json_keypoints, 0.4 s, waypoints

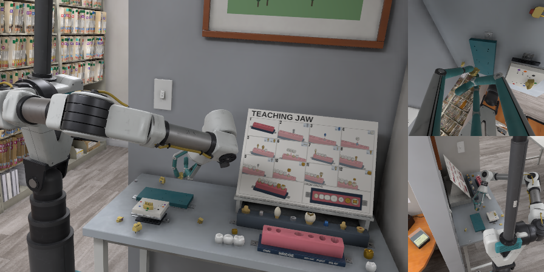R 489 67 107, -52 40 -76, -48 -87 -13, 31, tips 0 -14 201, -34 -20 146, -10 7 200. Camera 881 -980 579, -28 92 -28, 95 31 6
{"arm": {"points": [550.7, 19.1, 197.6, 500.8, 89.4, 110.4, 476.3, 45.4, 103.6], "thumb": [0.0, -13.6, 200.5], "index": [-34.4, -20.2, 145.6], "middle": [-9.6, 6.8, 200.3]}}

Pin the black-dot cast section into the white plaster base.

{"arm": {"points": [546.9, -41.6, 237.3, 496.3, -23.2, 128.6, 471.4, -45.6, 142.3], "thumb": [0.0, -7.5, 199.3], "index": [-34.5, -20.3, 145.8], "middle": [-4.4, -0.9, 198.0]}}
